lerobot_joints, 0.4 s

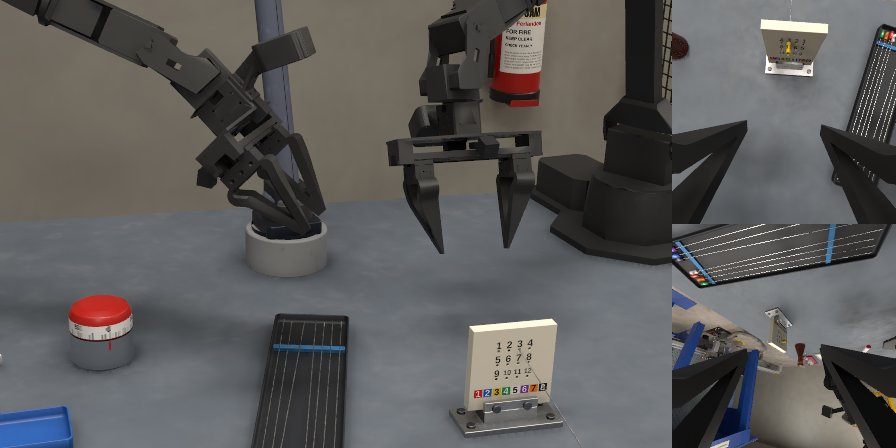R joints 61 -6 118 -17 22 15, 297 -85 180, 44 58 -68, -83 55 -8, 66. L joints 65 13 93 -20 64 -115, 303 86 132, 35 -4 -94, -13 -99 -1, 66. Camera 1204 -433 532, -86 36 -35, 37 93 2
{"right_j1.pos": 61.2, "right_j2.pos": -6.2, "right_j3.pos": 118.4, "right_j4.pos": -16.7, "right_j5.pos": 22.3, "right_j6.pos": 15.2, "right_grip.pos": 100, "left_j1.pos": 65.5, "left_j2.pos": 13.0, "left_j3.pos": 93.2, "left_j4.pos": -19.7, "left_j5.pos": 64.1, "left_j6.pos": -115.1, "left_grip.pos": 100}

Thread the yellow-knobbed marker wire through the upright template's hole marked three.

{"right_j1.pos": 61.2, "right_j2.pos": -6.2, "right_j3.pos": 118.4, "right_j4.pos": -16.7, "right_j5.pos": 22.3, "right_j6.pos": 15.2, "right_grip.pos": 100, "left_j1.pos": 65.6, "left_j2.pos": 12.7, "left_j3.pos": 93.3, "left_j4.pos": -19.3, "left_j5.pos": 64.4, "left_j6.pos": -115.1, "left_grip.pos": 100}
